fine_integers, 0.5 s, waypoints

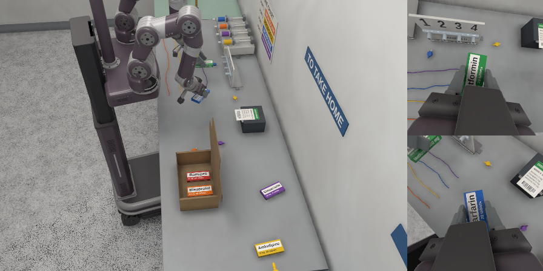R 329 -157 1023, 45 38 -81, 65 -76 1, 45. L 414 75 1025, 56 -18 -81, -31 -95 0, 45. Base. Camera -55 -1414 2186, 20 63 -75, 95 -30 0
32888,-15741,102329,-26276,-9770,-8589,4478,41447,7491,102513,28594,-4495,9335,4480,0,0,0

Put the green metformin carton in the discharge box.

32875,-15818,102330,-26259,-9768,-8598,4247,41424,7432,102527,28596,-4478,9328,4261,-6087,-10652,-456
